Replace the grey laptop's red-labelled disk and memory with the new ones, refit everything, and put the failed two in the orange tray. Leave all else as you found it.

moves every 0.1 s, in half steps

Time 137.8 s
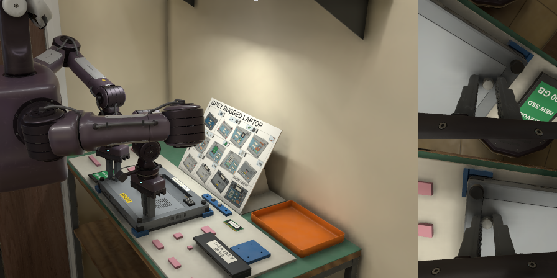C522 R457690565500600500430500572013e485595502 L421689625500600500415500553021e375587672

R498498499500502500500
hold
hold
hold
hold
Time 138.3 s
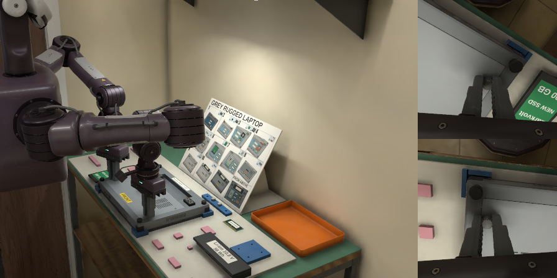C522 R457690565500600500432500574011e485595502 L421689625500600500417500556011e375587672

R498498499500466500500e499488504 L500498497501466498500
R498498499500430500500 L500498497501430498500
R498498499500410500500 L500498497500410500500
R498498499500400500500e497480508 L500500497500398500500e502506501
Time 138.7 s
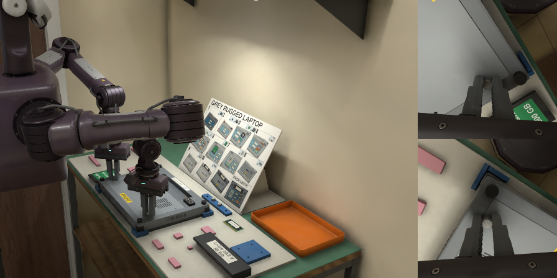C522 R457690565500600500404500529011e485593502 L421689625500600500400500506011e375589672

R498498499501394498500 L502500497500394500500
R498498499501392498500 L502500497500394500500
R498498499500394500500e497476508 L502500497500392500500
R498498499500394500500 L501500498500392500500
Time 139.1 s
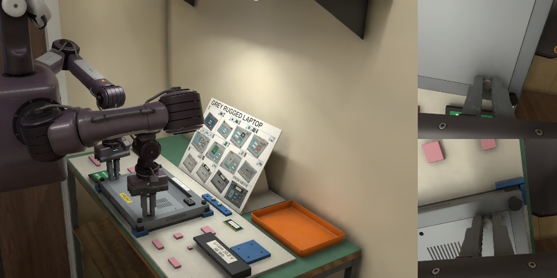C522 R457690565500600500408500460011e484588504 L421689625500600500421500439011e374591673

R500498497501392498500 L501500498500394500500e503506500
R501498498501392498500 L501500498500394500500
R501500498500394500500e495476511 L501500498501392498500
R500500500501394498500 L501500498501392498500
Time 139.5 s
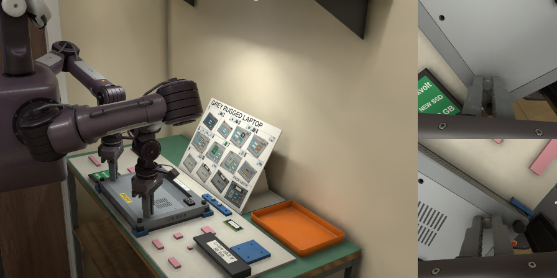C522 R457690565500600500466500406011e483583506 L421689625499600500489500401011e374592673

R500500500501394498500 L501500498501392498500
R500500500501394498500e492476511 L502500497501392498500e500506500
R500500500501392498500 L502500497501394498500
R502500501500392500500 L502500497501394498500
